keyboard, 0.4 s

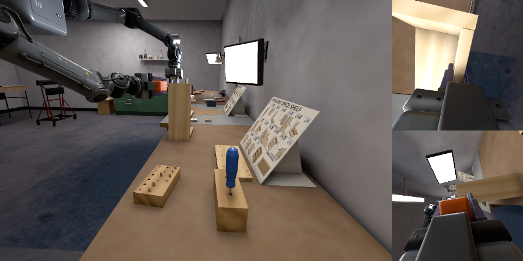R -141 51 834, 62 5 78, -1 100 -6, 46. L -131 90 1133, -2 95 -30, -100 0 7, 22. Base. Camera 1227, 1 28 96, 100 -2 0

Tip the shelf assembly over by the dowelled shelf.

R> d1 w3 x10 L> x22
